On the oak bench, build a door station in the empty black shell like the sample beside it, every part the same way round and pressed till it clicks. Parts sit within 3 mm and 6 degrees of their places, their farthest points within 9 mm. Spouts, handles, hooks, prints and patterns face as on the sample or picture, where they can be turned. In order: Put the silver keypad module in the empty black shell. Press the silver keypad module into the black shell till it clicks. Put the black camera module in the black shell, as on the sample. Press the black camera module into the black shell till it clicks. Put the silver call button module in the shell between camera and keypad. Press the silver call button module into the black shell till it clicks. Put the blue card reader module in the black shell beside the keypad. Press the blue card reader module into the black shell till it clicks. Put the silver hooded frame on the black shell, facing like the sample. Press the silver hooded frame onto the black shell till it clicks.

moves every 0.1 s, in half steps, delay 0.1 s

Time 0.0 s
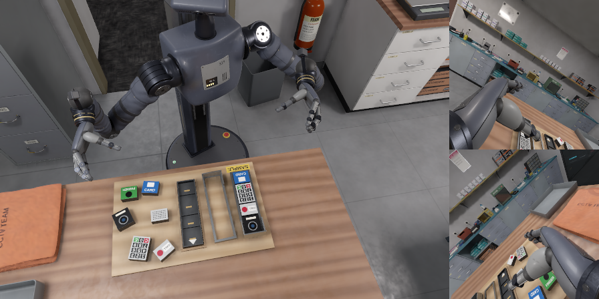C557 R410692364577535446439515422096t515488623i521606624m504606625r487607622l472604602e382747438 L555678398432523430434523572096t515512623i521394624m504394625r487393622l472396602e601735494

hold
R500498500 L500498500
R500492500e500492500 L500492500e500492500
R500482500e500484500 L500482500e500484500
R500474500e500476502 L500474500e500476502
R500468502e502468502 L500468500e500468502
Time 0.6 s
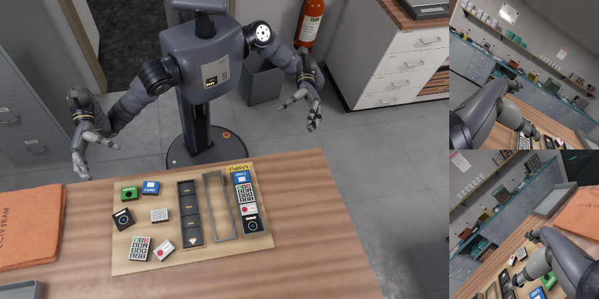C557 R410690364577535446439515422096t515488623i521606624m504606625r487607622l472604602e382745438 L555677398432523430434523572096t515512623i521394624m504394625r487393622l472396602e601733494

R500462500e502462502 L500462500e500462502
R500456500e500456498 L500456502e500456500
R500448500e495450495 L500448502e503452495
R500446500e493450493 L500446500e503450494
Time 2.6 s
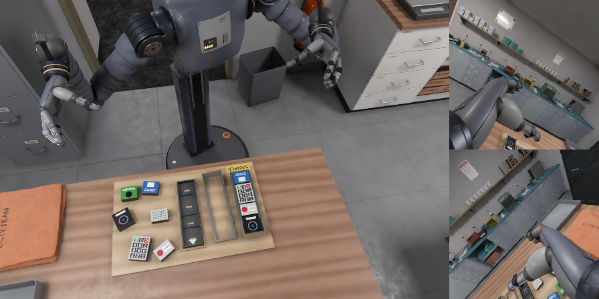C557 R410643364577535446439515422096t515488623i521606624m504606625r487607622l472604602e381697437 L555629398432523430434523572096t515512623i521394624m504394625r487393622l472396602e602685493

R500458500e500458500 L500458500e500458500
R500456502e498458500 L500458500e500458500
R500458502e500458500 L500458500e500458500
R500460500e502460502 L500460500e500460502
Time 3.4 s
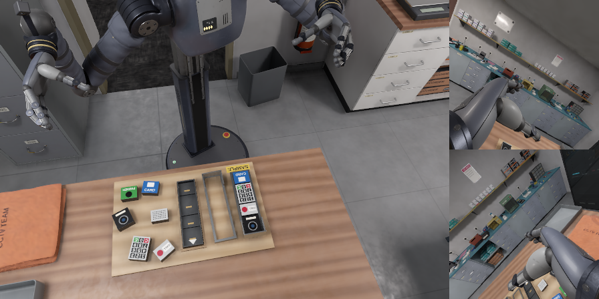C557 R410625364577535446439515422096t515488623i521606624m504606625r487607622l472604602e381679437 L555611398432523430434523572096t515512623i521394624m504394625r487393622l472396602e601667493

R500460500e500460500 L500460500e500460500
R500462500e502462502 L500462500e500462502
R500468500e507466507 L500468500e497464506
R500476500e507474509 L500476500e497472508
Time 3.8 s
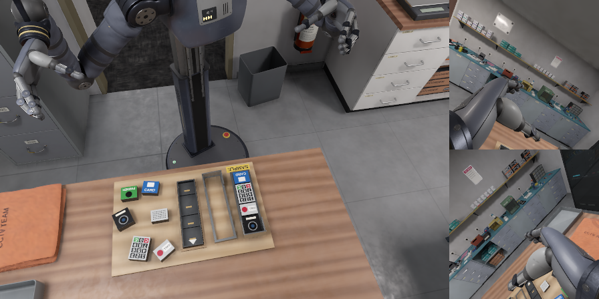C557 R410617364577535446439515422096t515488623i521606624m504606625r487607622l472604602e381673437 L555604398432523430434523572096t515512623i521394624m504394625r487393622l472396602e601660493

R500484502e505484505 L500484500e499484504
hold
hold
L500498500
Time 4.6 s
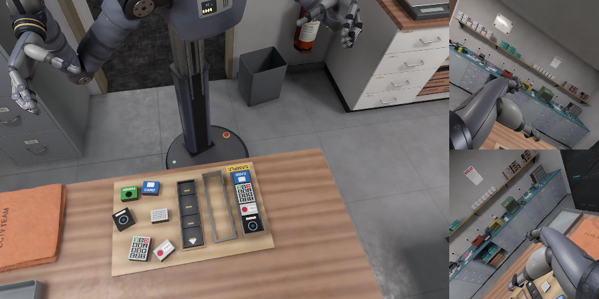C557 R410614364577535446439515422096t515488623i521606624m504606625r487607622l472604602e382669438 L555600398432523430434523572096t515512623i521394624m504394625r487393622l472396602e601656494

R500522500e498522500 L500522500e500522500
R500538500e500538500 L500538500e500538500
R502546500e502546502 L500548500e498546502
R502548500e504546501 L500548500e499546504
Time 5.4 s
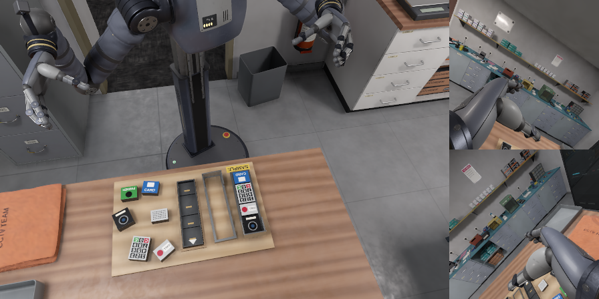C557 R411627364577535446439515422096t515488623i521606624m504606625r487607622l472604602e382683438 L555614398432523430434523572096t515512623i521394624m504394625r487393622l472396602e601670494

hold
hold
hold
hold
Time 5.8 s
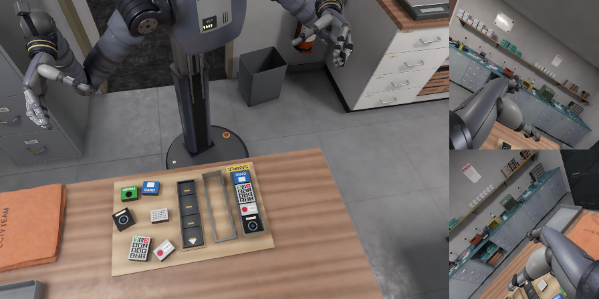C557 R410627364577535446439515422096t515488623i521606624m504606625r487607622l472604602e382683438 L555614398432523430434523572096t515512623i521394624m504394625r487393622l472396602e601670494

Rr500497501
Ri501500500m501500500r500476499l501488505
Ri502500500m502500500r501442481l504457504
Rr502440455l507437481
Ri502500500r503461449l506449456
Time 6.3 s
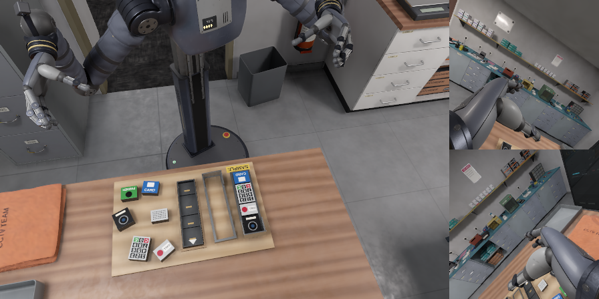C557 R411627364577535446439515422096t515488623i522605624m505606625r487578620l473588608e382683438 L555614398432523430434523572096t515512623i521394624m504394625r487393622l472396602e601670494

Rr502489464l503477457
Rl500498474
Rr500500495l500501494
R500502500t500504501i500493501m500495500r500500498l500501496
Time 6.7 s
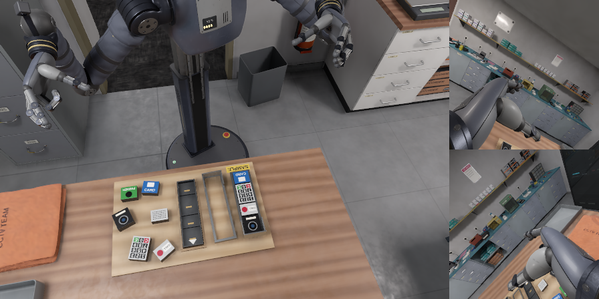C557 R411627364577535446439515422096t515488623i524605624m506606625r490540568l478539562e382683438 L555614398432523430434523572096t515512623i521394624m504394625r487393622l472396602e601670494

R501510494500498502500
R504524487499494504500t500504501m500495500
R509542475499488506500t500503501i500499500m501500500
R513558464499484508500t500509502i500497501m500497501r500500499l501500499
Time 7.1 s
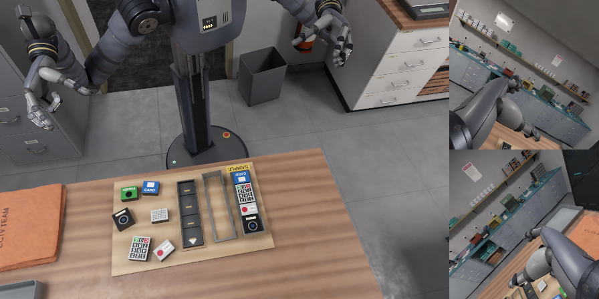C557 R411631362578536449441513420093t515492624i524598625m506601625r490540566l478539559e384685440 L555614398432523430434523572096t515512623i521394624m504394625r487393622l472396602e601670494

R516574455499480510500t500503500i500499500m500499500l501500500
R518584451500478512500t500507501i500496500m500496500r500500499l501500499
R519586449500478512500t500512502i499494501m500493500r500500497l500500498
R519586449500478512500t500498500i500502500m500499500r500500501l500500501
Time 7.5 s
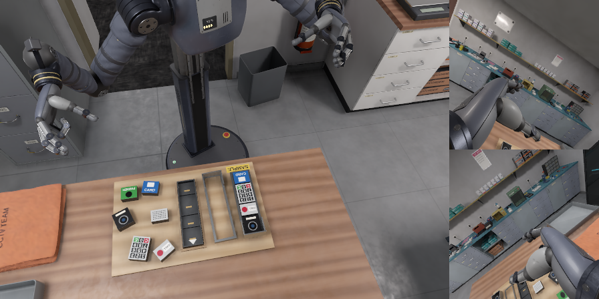C557 R415647352582542461453509412083t515499625i524595626m506599626r490540566l479539559e389690443 L555614398432523430434523572096t515512623i521394624m504394625r487393622l472396602e601670494

R519586449498478512500t500495499r500500501
R519586449498478512500
R519586449500478514500
R519586449500478514500
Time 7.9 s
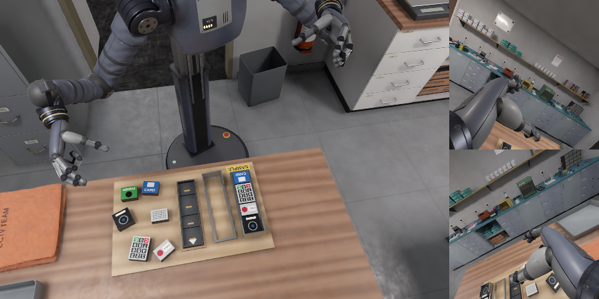C557 R419664343583548473467505406086t515497625i524598626m506598626r490540566l479539560e391691442 L555614398432523430434523572096t515512623i521394624m504394625r487393622l472396602e601670494

R521586449498478512500
R521584449498478512500
R519584449498478514500
R520582451500478512500
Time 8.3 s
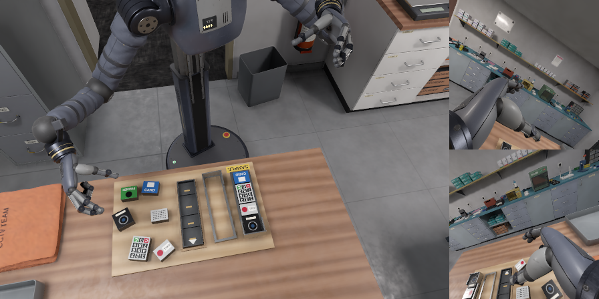C557 R423683333582556487483502401087t515496625i524598626m506598626r490540566l479539560e392691435 L555614398432523430434523572096t515512623i521394624m504394625r487393622l472396602e601670494

R518572455499482510500
R513558464499486510500
R509540477499490508500
R506522487499494504500
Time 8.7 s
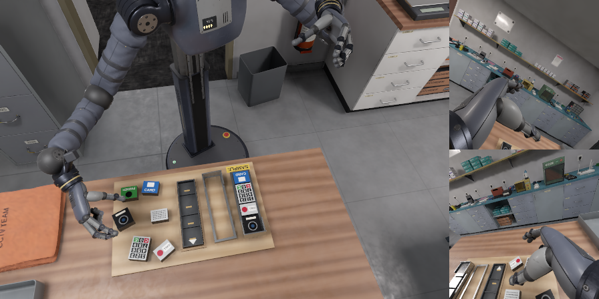C557 R427700323577563499499500400087t515496625i524598626m506598626r490540566l479539560e394689424 L555614398432523430434523572096t515512623i521394624m504394625r487393622l472396602e601670494

R503508495
hold
hold
hold
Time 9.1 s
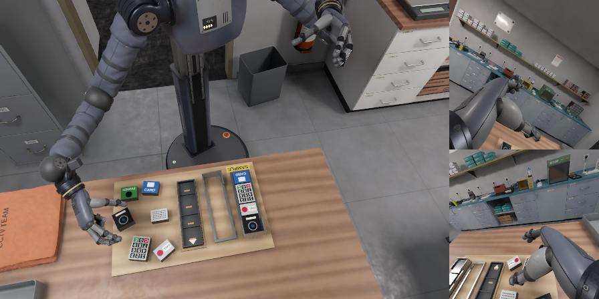C557 R428702322577564500500500400087t515496625i524598626m506598626r490540566l479539560e394689424 L555614398432523430434523572096t515512623i521394624m504394625r487393622l472396602e601670494

hold
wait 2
R502510498
R503526494500502502500
R508548485501504504500
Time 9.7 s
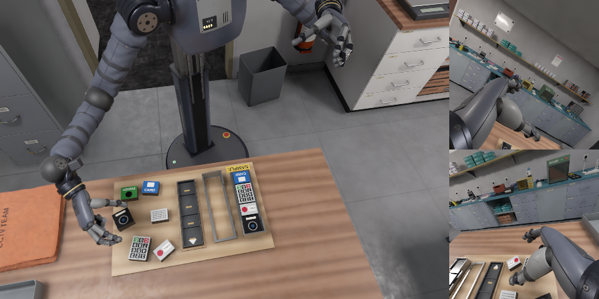C557 R428705321576565500500500400087t515496625i524598626m506598626r490540566l479539560e395689423 L555614398432523430434523572096t515512623i521394624m504394625r487393622l472396602e601670494

R513570480501506506500
R517588475501508508500
R517596474499508508500
R515590478499506506500
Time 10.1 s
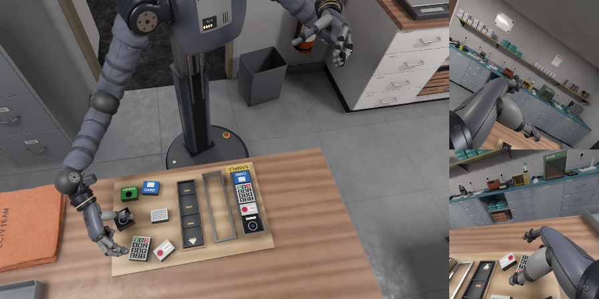C557 R431722316573568496495500400087t515496625i524598626m506598626r490540566l479539560e402692421 L555614398432523430434523572096t515512623i521394624m504394625r487393622l472396602e601670494

R510580485501506504500
R505558491501504504500
R502536498
R500514500
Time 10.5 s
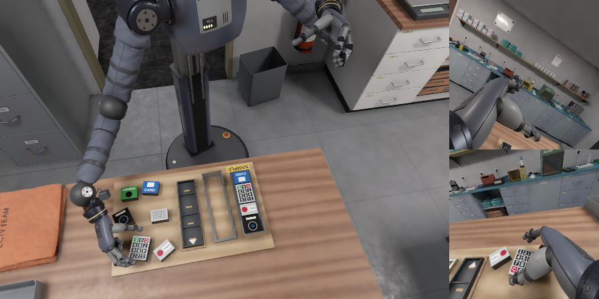C557 R432735313571570495493500400087t515496625i524598626m506598626r490540566l479539560e407694419 L555614398432523430434523572096t515512623i521394624m504394625r487393622l472396602e601670494

R500504502
hold
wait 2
R500508500
R500516500
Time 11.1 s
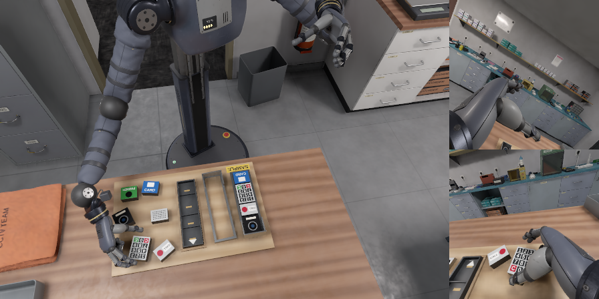C557 R432736314571570495492500400087t515496625i524598626m506598626r490540566l479539560e407694419 L555614398432523430434523572096t515512623i521394624m504394625r487393622l472396602e601670494

R502524500
R502528500
R500526502
R500518500
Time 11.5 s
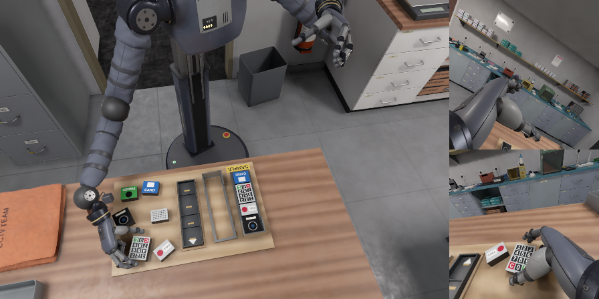C557 R433742314571570495492500400087t515496625i524598626m506598626r490540566l479539560e409695417 L555614398432523430434523572096t515512623i521394624m504394625r487393622l472396602e601670494

R500510500
hold
hold
hold
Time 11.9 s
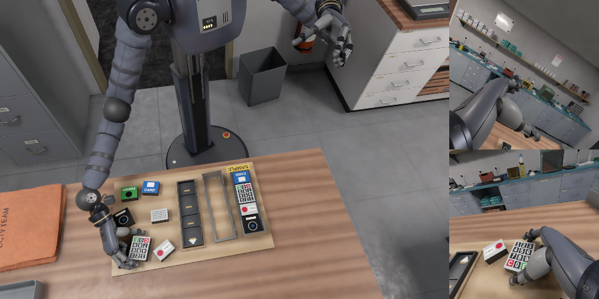C557 R433744314571570495492500400087t515496625i524598626m506598626r490540566l479539560e410695417 L555614398432523430434523572096t515512623i521394624m504394625r487393622l472396602e601670494

hold
Rt500506500i500493500m500492500
Rt500510500i500489500m500489500
Ri500490500m500489500
Rt500507499i500497499m500495499
Rt500503500i500499500
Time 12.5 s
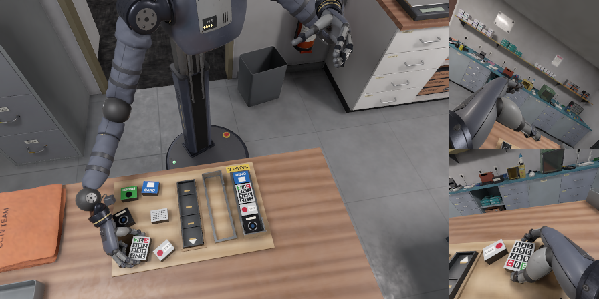C557 R433744314571570495492500400071t515503625i524589626m506589626r490540566l479539560e410695417 L555614398432523430434523572096t515512623i521394624m504394625r487393622l472396602e601670494

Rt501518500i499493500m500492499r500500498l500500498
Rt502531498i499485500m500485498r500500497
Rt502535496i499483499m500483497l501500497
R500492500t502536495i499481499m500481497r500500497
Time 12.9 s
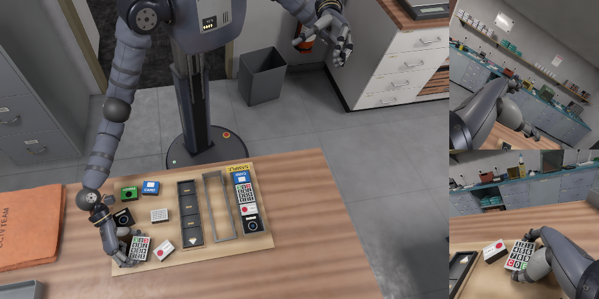C557 R433744314571570495492500400068t515505625i523588625m506588625r490540564l479539558e410695417 L555614398432523430434523572096t515512623i521394624m504394625r487393622l472396602e601670494

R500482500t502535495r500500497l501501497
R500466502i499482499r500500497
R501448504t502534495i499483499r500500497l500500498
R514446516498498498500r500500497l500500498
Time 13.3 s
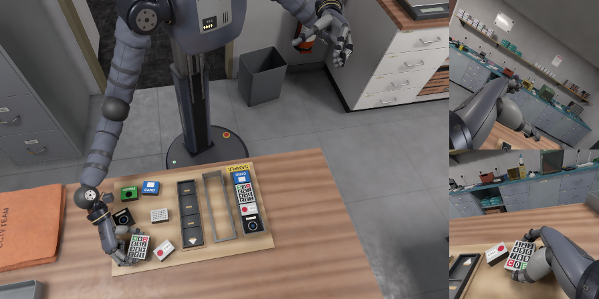C557 R433737314571570495492500400067t515505625i524587626m506588625r490540560l479540555e407694419 L555614398432523430434523572096t515512623i521394624m504394625r487393622l472396602e601670494

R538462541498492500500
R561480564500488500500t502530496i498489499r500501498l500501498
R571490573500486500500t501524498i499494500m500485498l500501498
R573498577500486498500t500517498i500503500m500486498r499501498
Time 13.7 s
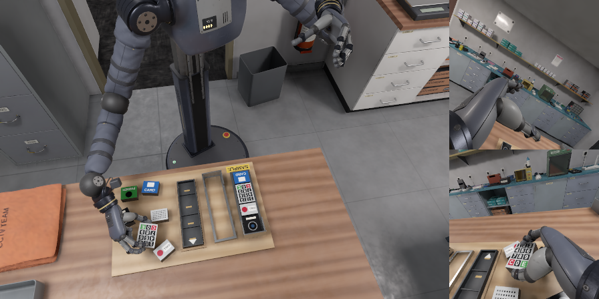C557 R444731326571570499500499400060t516508625i523576625m505591626r491541558l479541552e406698430 L555614398432523430434523572096t515512623i521394624m504394625r487393622l472396602e601670494

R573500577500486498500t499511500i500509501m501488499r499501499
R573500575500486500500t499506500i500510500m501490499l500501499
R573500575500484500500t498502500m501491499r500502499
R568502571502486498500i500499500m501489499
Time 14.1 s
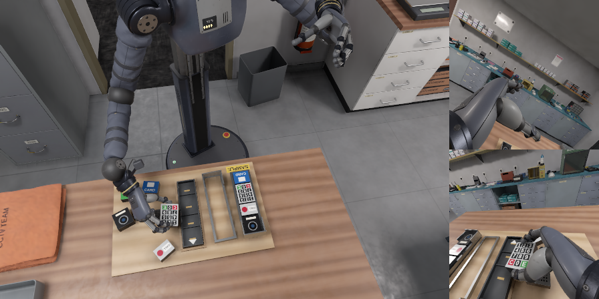C557 R460731342571570506510499401067t516507625i523586626m506591625r490542556l478542551e408701442 L555614398432523430434523572096t515512623i521394624m504394625r487393622l472396602e601670494

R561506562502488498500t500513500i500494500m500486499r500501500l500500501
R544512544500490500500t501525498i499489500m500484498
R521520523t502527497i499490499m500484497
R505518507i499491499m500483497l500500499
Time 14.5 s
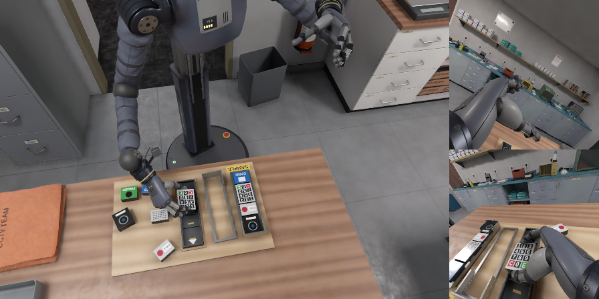C557 R469734352570570511517499401064t515506625i523582626m506589625r490543557l478542552e410702448 L555614398432523430434523572096t515512623i521394624m504394625r487393622l472396602e601670494

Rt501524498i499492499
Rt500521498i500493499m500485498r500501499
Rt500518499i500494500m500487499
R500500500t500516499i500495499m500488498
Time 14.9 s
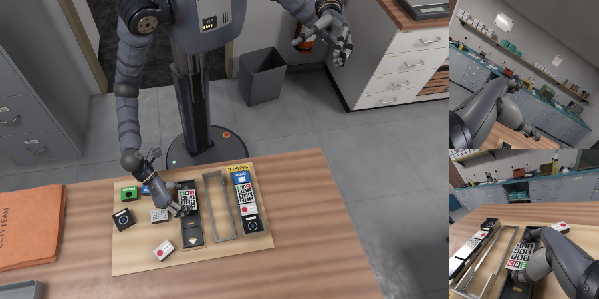C557 R469735353571570512517499401065t515506625i524582626m506589626r490543556l478542551e410702448 L555614398432523430434523572096t515512623i521394624m504394625r487393622l472396602e601670494

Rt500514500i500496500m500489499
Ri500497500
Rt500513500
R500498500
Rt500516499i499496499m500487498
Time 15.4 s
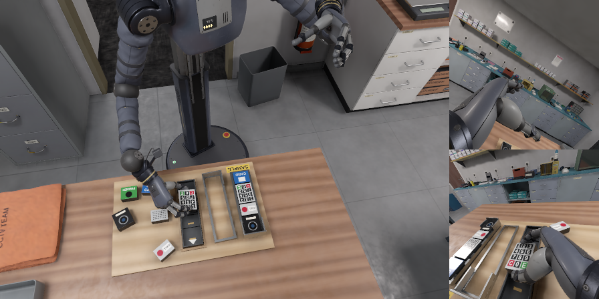C557 R469735353571570512517499401065t515505625i524582626m506589626r490543556l478542551e410702448 L555614398432523430434523572096t515512623i521394624m504394625r487393622l472396602e601670494

Rt500517499
R500498500
Ri500496500
hold
Rt500515499m501488498
hold
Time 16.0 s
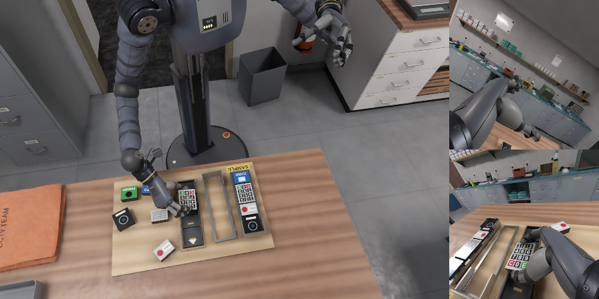C557 R469735352571570512517499401065t515506625i524582625m506589625r490543556l478542551e410702448 L555614398432523430434523572096t515512623i521394624m504394625r487393622l472396602e601670494

Rt499514500i500497500m500489499
R500500500500500498500t499513500i500498500m500490499
R500500500497500494500t500512500i500499500m500491499
R498502502496498488500
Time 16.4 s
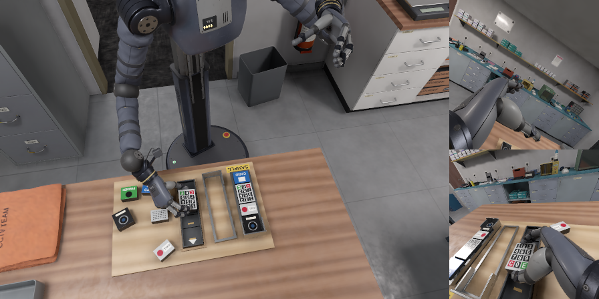C557 R469735352571569511517499401065t515505624i524582625m506588625r490543556l478542551e410702448 L555614398432523430434523572096t515512623i521394624m504394625r487393622l472396602e601670494

R497504505496498484500t501513500m500490499
R499504504496498484500
R498504502496498484500
R498502500496500488500
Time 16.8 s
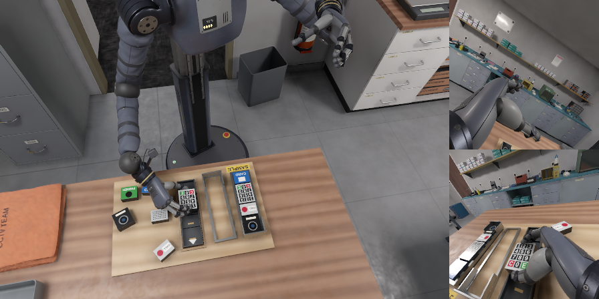C557 R469736353578562510518494402065t515505625i524582625m506588625r490543556l478542551e411703449 L555614398432523430434523572096t515512623i521394624m504394625r487393622l472396602e601670494

R498502500497500492500
hold
hold
hold
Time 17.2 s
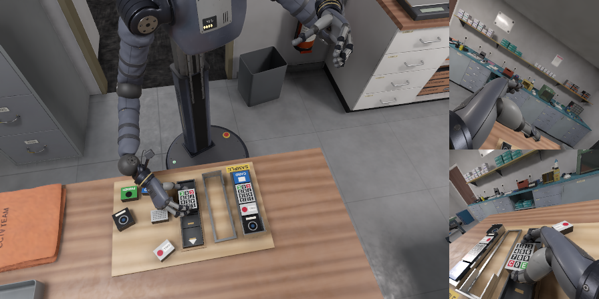C557 R469736353581558510518491402065t515505625i524582625m506589625r490543556l478542551e412703450 L555614398432523430434523572096t515512623i521394624m504394625r487393622l472396602e601670494

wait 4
R500504500502502498500
R500508502501502496500
R500508502501502496500
R500506500
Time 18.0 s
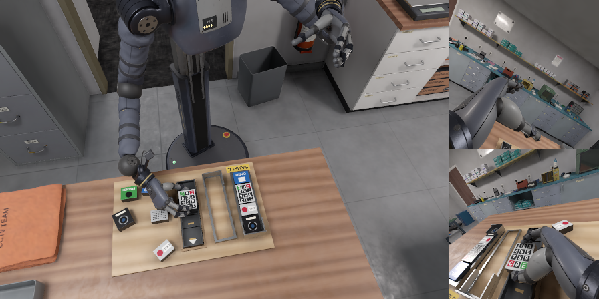C557 R469737353582556509517492402065t515505625i524582625m506589625r490543556l478542551e413703450 L555614398432523430434523572096t515512623i521394624m504394625r487393622l472396602e601670494

R500506500
R500506500
R500506500
R500508500
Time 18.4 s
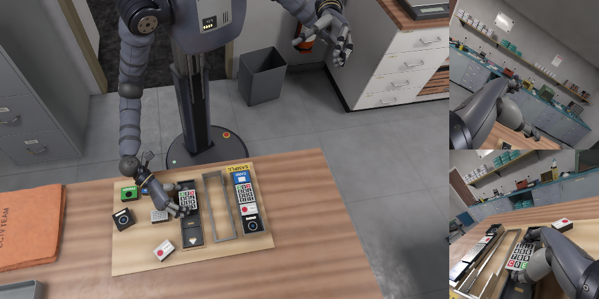C557 R469738353582556509516492402065t516505625i524582625m506588625r490543556l478542551e413703450 L555614398432523430434523572096t515512623i521394624m504394625r487393622l472396602e601670494

R502510500
R502510502
R502510502
R500508500
